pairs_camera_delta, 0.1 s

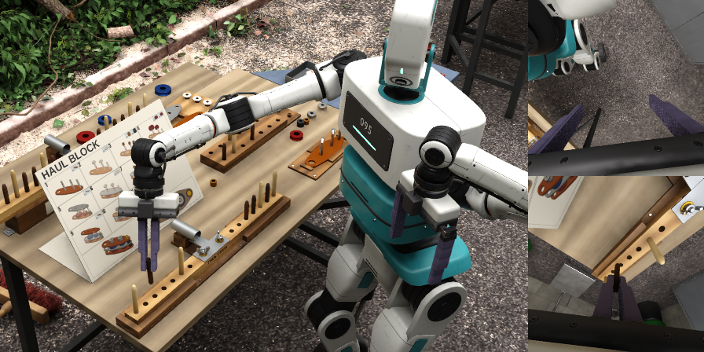R -260 202 1678, -3 97 22, 100 4 -4, 11. L 297 154 1454, -5 79 61, 40 57 -71, 128. Base. Camera 1319, 5 -79 -61

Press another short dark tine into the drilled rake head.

R: position x=-6 y=+31 z=-20 rotation rx=+0.6 ry=-0.9 rz=+1.2 grip=-11 | L: position x=+0 y=+0 z=+0 rotation rx=+0.1 ry=+0.0 rz=+0.0 | base forward=+0 left=+0 turn_left=+0.0
